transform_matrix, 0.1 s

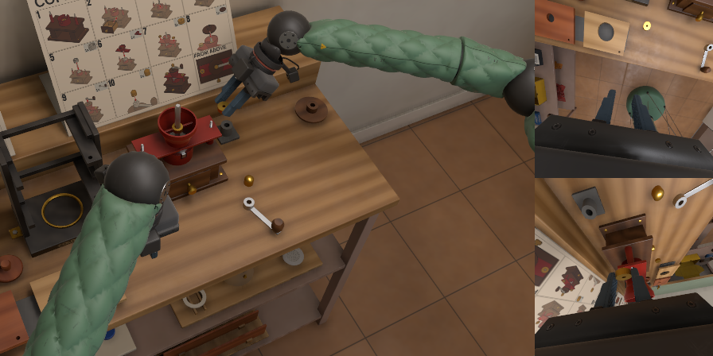R 858 233 954, -7 61 -79, -99 -12 -1, 26. L 508 508 1062, 0 0 -100, 12 -99 0, 30. Camera -17 624 2065, 49 -30 -82, -36 -93 12
right matrix: 0.097 -0.993 -0.067 0.858 -0.784 -0.117 0.610 0.233 -0.613 -0.007 -0.790 0.954; gripper: 0.026
left matrix: 0.992 0.125 0.003 0.508 0.125 -0.992 0.005 0.508 0.004 -0.005 -1.000 1.062; gripper: 0.030

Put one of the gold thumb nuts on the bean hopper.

right matrix: 0.217 -0.963 -0.162 0.847 -0.760 -0.271 0.591 0.244 -0.612 -0.005 -0.791 0.972; gripper: 0.016
left matrix: 0.992 0.125 0.003 0.509 0.125 -0.992 0.005 0.508 0.004 -0.005 -1.000 1.062
